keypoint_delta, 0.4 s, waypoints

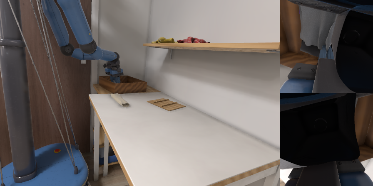R -155 281 1316, 17 98 12, 81 -21 55, 4. L -214 282 1415, 17 98 12, -80 21 -56, 7. Base. Camera 336, 2 25 97, 100 -8 0

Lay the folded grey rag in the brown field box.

R498500500504500502497502497 L500500500494502496501501501 B500500500
